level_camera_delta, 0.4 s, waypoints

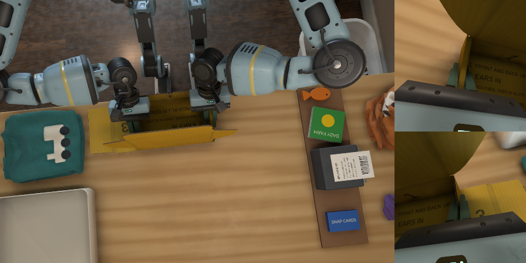R -182 910 122, 7 70 -71, -99 0 -10, 3. L 44 911 164, 6 81 -58, -99 -1 -11, 11. Base. Camera 942, 0 99 15, 100 0 0

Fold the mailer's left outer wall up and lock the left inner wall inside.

R500499500499500500502 L500498499498500500499 B500500500
